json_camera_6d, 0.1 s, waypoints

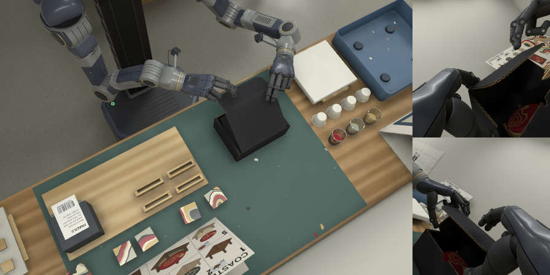R 55 -139 1183, 69 42 58, 68 -10 -73, 76, tips 15 1 124, 24 92 125, 6 92 125, -10 40 66, -22 39 60. L 215 -142 1218, -22 92 31, 13 -29 95, 75, tips 15 -2 124, 24 -91 126, 6 -92 125, -10 -40 66, -21 -39 59. Base. Camera 1211, 3 -36 -93
{"right": {"position": [0.055, -0.139, 1.183], "rotation": [0.246, -0.902, 0.355, 0.676, -0.103, -0.730], "gripper": 0.076, "thumb": [0.015, 0.001, 0.124], "index": [0.024, 0.092, 0.125], "middle": [0.006, 0.092, 0.125], "ring": [-0.010, 0.040, 0.066], "little": [-0.022, 0.039, 0.060]}, "left": {"position": [0.215, -0.142, 1.218], "rotation": [-0.966, -0.252, 0.061, 0.135, -0.286, 0.949], "gripper": 0.075, "thumb": [0.015, -0.002, 0.124], "index": [0.024, -0.091, 0.126], "middle": [0.006, -0.092, 0.125], "ring": [-0.010, -0.040, 0.066], "little": [-0.021, -0.039, 0.059]}, "base": [0.000, 0.000, 0.000]}

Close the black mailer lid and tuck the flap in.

{"right": {"position": [0.100, -0.177, 1.215], "rotation": [0.238, -0.902, 0.359, 0.651, -0.126, -0.749], "gripper": 0.076, "thumb": [0.015, 0.001, 0.124], "index": [0.024, 0.093, 0.125], "middle": [0.006, 0.092, 0.125], "ring": [-0.010, 0.040, 0.066], "little": [-0.021, 0.039, 0.059]}, "left": {"position": [0.214, -0.138, 1.226], "rotation": [-0.965, -0.254, 0.063, 0.138, -0.288, 0.948], "gripper": 0.075, "thumb": [0.016, -0.002, 0.124], "index": [0.024, -0.090, 0.125], "middle": [0.006, -0.093, 0.125], "ring": [-0.010, -0.040, 0.065], "little": [-0.021, -0.039, 0.059]}, "base": [0.000, 0.000, 0.000]}
